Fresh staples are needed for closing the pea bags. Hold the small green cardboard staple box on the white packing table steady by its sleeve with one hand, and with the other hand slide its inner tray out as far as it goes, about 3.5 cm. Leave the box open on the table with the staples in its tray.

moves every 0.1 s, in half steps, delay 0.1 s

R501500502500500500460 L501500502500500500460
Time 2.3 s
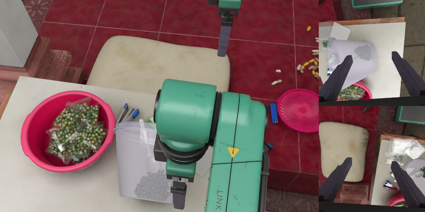C559 R529655385500600500483500401080e599621385 L503653303500600500483500401080e509604230

R499504498500492500460 L505500507502502503460
R494510495500480500460 L509500516503504508460
R486516490500464500489 L514498527505508514482
R479522488500448500500e482504503 L520498535509512520500e501496504
R473528482498432501500e480502502 L525500546513516525500e502492510
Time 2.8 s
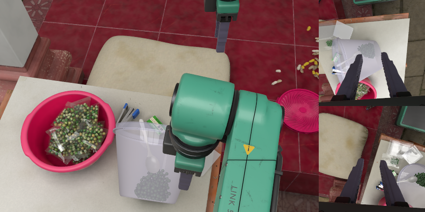C559 R526658383501600500503500400032e597621386 L505653307493600504479502402035e509603231

R467532477500420503500e477492502 L529500555515520531500
R464538474500412500500 L531498561516520533500
R462540473500406500500 L533496565517522535500
R461540471500404503500 L533496565518522536500
R461540471500404503500 L534496566518522536500
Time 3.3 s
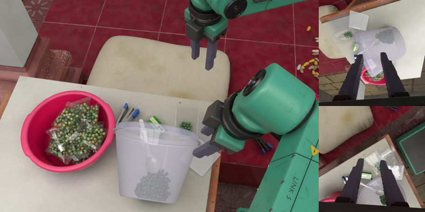C559 R516667377501600500573500432032e590618387 L513652322467592522460507409034e511600237

R461540471498404501500e461472496 L534496566518522536500
R461542471498404501500e458462493 L533498568518524536500
R461540471500404503500 L526504569518524536500
R461538471500406503500 L519514569518522536500
R461540471497412502500e449468482 L505524563516520533500e515504539
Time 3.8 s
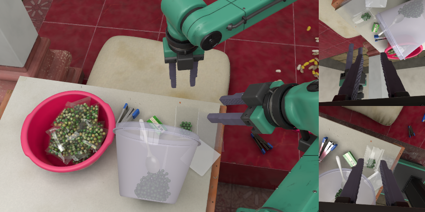C559 R505678369501600501599499515032e578610385 L521652340446571545439504421034e515598249

R462540470497420502500e445464477 L488534552515520529500e508510526
R466536472500444503500e450472477 L479538539512514521500
R471530476500476503500e455482478 L476538529
R477524482e465488481 L479530519
R484518487e474490484 L486522515
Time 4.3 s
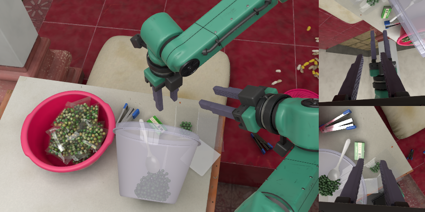C559 R495687363500600500580499561032e564602380 L518661351441556558430500428034e518602257

R491510494e483494490 L491514509
hold
R502500499
hold
hold
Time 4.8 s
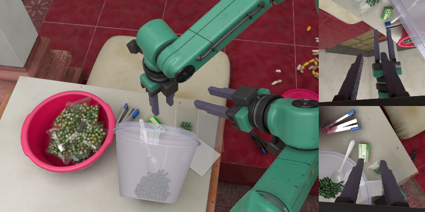C559 R494689362500600500580500560032e561600378 L516664352441556558430500428034e518604258

hold
R501500502
R502500503 L502500503
hold
R502500503
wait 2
R500504497
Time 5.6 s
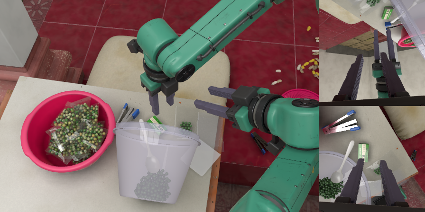C559 R494689362500600500580500560032e561601378 L516664352441556558430500428034e518604258

R499508496
R497516492
R496520488500498500500e478494486
R494524485e473488479
R494524485
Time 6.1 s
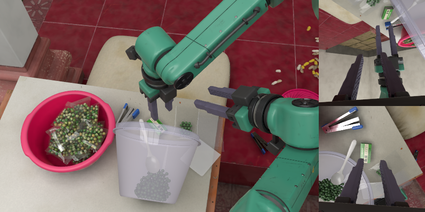C559 R493693360500600500579500561032e558600376 L516664353441556558430500428034e518604258

R496526488
R495526489500500500500
R497530492
R499530496
R502528499
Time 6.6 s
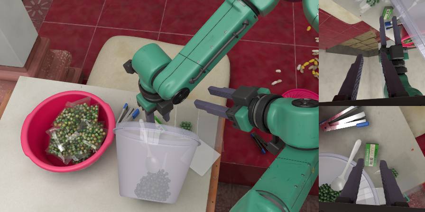C559 R491700356501600500579499561032e552601373 L516664352441556558430500428034e518604258

R503526500
R501520502
R501514502
R501508502
hold
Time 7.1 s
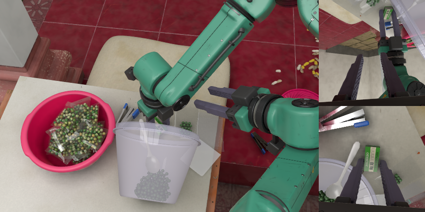C559 R491706356500600500579499561032e550604372 L516664352441556558430500428034e518604258

hold
R501500502500500500497
hold
R502500499
R502498499498500501497
hold
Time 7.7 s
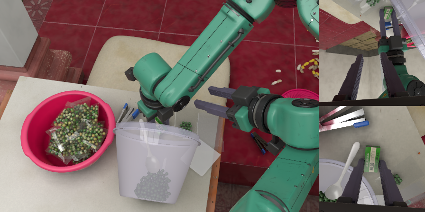C559 R491706356500600500579499561027e550604372 L516664352441556558430500428034e518604258

R501500502500500500497
hold
R501500502500500500497
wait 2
R503476500
R503448500
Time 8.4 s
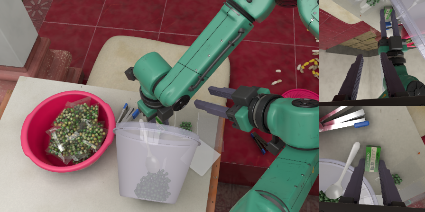C559 R491706356500600500579500561026e550604372 L516664352441556558430500428034e518604258

R503416505500496500500
R507396507500492500500
R514386512500490500500
R521384517500488497500
R533390523500488497500 L499500506
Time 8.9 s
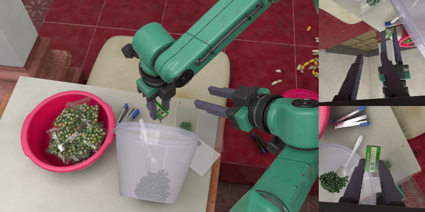C559 R492683357499600500577501564026e560596376 L516664352441556558430500428034e518604258

R541402527500488497500 L492500510
R549438529500490497500 L489502512
R550474526500492497500 L488502514500500503500
R533494516 L488500514
L491500511
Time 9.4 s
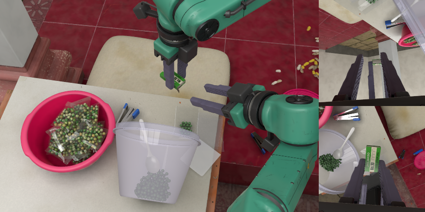C559 R503663363499600500570500572026e575596381 L514664355440556558430500428034e518605259

R504502502
L498500501
hold
hold
R501500502500500500496 L496500501
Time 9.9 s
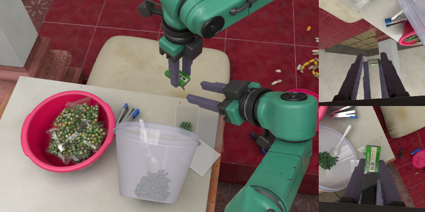C559 R504663364500600500570499572026e576597381 L512664356440555558430500428034e518605259

R501500502500500500509 L490500500
L483500497499502498500
L481498497
L478498496
L477500499
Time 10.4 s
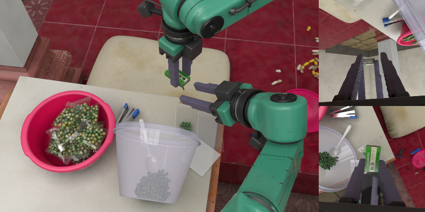C559 R504663364501600500570499572026e576596381 L508663355441556558430500429034e517605257

L482500503e499494496
R503500500498500501500 L487498506499498498500
L496500508
L499500506500500500500
L498500504
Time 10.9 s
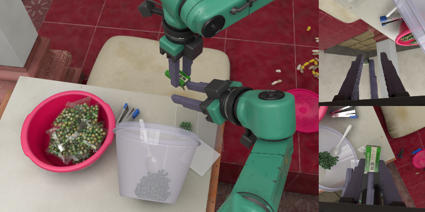C559 R504663364500600500570500572026e577597381 L504664356441557557430500428034e517604256

L498500504
L499500506
L499500506
L498500504
L498500504
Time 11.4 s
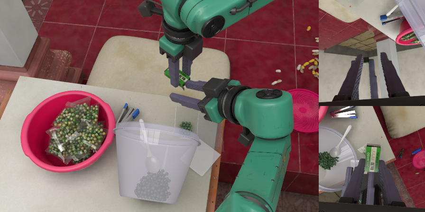C559 R504663364500600500570500572026e577597381 L503663357441557558430500429034e517605257

L496502505
L496502505
L496502505
L495500506
hold
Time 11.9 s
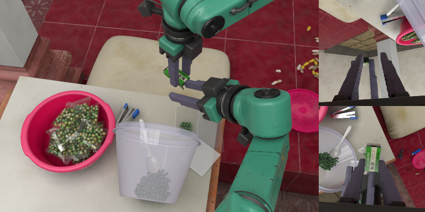C559 R504663364500600500570500572027e577597381 L503663357442557558430500429034e517605257

hold
hold
L503500498
L510500493
L516500489
R501500502500502500500 L524500486
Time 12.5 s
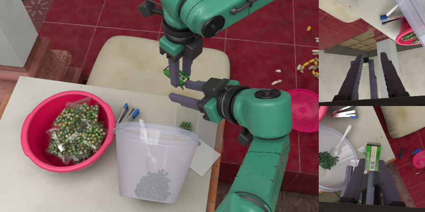C559 R504663364500600500569500572026e577597381 L503664357441557558430500429034e517605256

R500500500500516500500 L530500491501500502500
R499500498500532500500 L534500500501498502500
R499500498500552500500 L530502511
R499500498500568500500 L519502516
R496500498502584499500 L508502511
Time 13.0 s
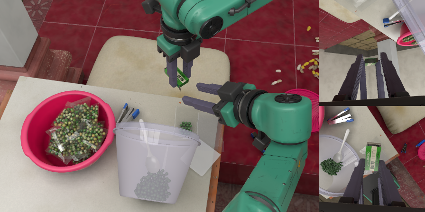C559 R504663363500600500581500559026e576595381 L510663355440556558430500428034e518605258

R493500497502596499500
R492500499500602500500
R492500503500602500500
R493500505502602499500
R493500505502602499500
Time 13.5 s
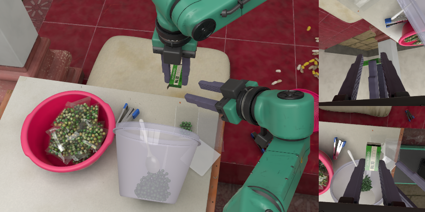C559 R502663363501600500598499479026e573591378 L511664356440556557431500428034e518606259

R495500506500602500500
R495500511500602500500
R498500511502602499500
R500500510502602499500
R501500509500602500500e497476482
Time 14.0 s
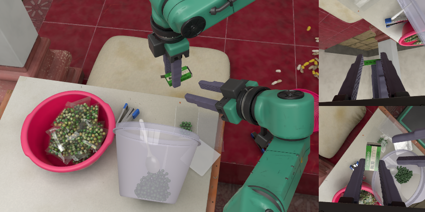C559 R500663365502600499539499408026e571586374 L511664357440556557431500428034e518606259

R502500510500600500500e499480484
R505500511502592499500e500496497 Le503494500
R504500509502580499500e504500502
R505500507500560500500e500496497
R503500505500542500500
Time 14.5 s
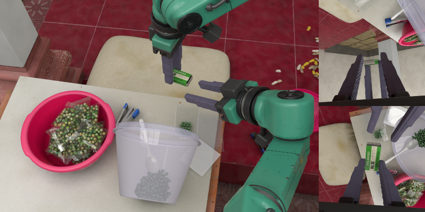C559 R500663367502600499446500416026e571583372 L511664357440556557431500428034e519605259

R504500502500522500500
hold
hold
R501500502
L501500502
L500500503
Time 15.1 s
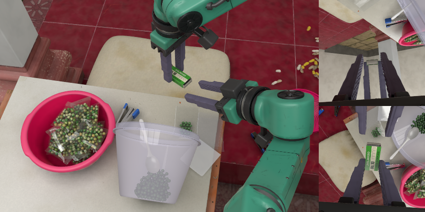C559 R501663367501600499431500428026e571582371 L511664357440556558431500428034e519605259

L497500507
L497500509
L495498511
L494498509
L494500509
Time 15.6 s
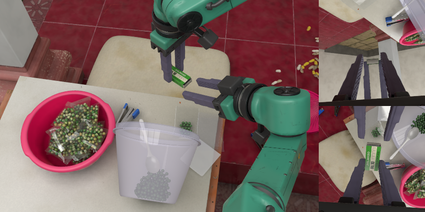C559 R501663367502600499431500428026e571582371 L510663358440556557431500428034e519605260

L496500508
L496500505
L498500504
hold
hold
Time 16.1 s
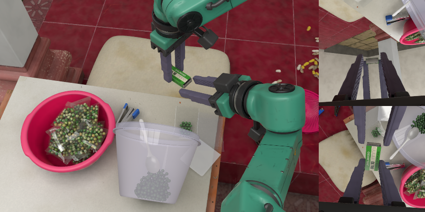C559 R501663367502600499431500428026e571582371 L508663360440556557431500428034e519606260

L503500500499500498497
hold
hold
L502500503501500502497
hold
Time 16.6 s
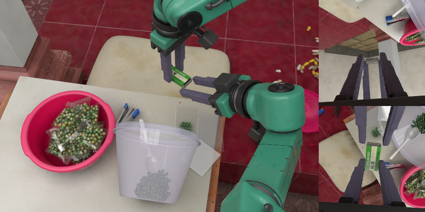C559 R501663367502600499431500428026e571582371 L508663360441557557431500428029e519606260

L501500502500500500497
hold
L503500500500500500497
hold
L501500502500500500497
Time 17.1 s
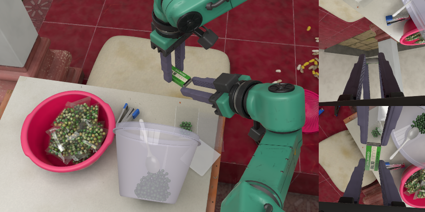C559 R501663367502600499431500428026e571582371 L508663360441556557431501428025e519606260

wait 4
L503500500
L506500498
L508500497
L508500497
R501500502498502501500 L508500497
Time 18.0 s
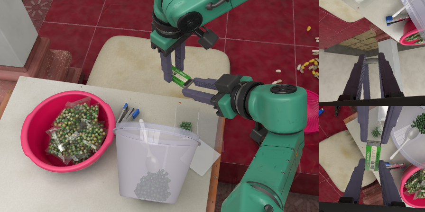C559 R501663367502600499431500428026e571582371 L509663359441556557431501428025e519606260

L508500494
L508500494
L507500495
L508500497
L508502497
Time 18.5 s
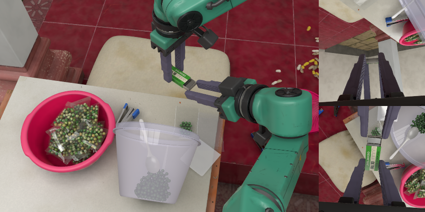C559 R501663367501600498430500428026e571582372 L511663357441556558431501428025e518605259

L509502496
L508500494
L508500494
L508500497
L508502497
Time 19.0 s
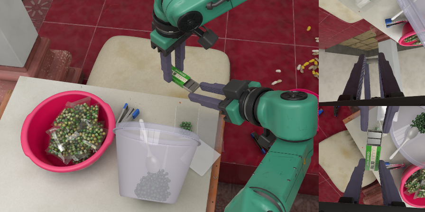C559 R501663367501600498430500428026e571582372 L513663356441556558431501428025e518605259

L509502496e502492499
L508502494
L509500496
L508500497
hold
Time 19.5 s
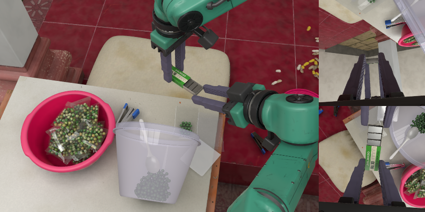C559 R501663367501600498430499428026e571582372 L514663354441556558431501428025e518604258

L504502499
hold
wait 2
R500498503500500500507 L504500499497500500510
hold
L504500499500500500500
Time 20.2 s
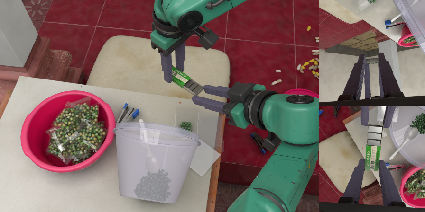C559 R501663367502600498430499428026e571582372 L514663354441556557431500428025e518604258

R502500503
L505498497
L515494490
R501500502501492502500 L523482484
R503500500501478502500 L523468481
